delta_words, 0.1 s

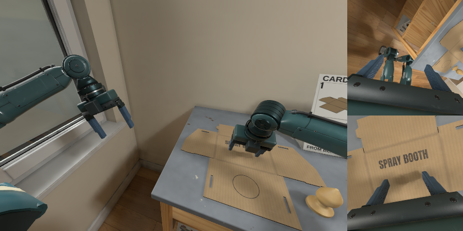R 260 371 365, 12 93 35, 94 1 -34, 80. L -192 275 365, 38 91 -16, 92 -38 2, 100. Base. Camera 400, 0 52 86, 100 0 0

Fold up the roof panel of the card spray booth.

R right 2 down 23 away 1 tipaway 0 L right 42 down 2 away 12 tipnear 4 ccw 8 tipleft 2 B500500500
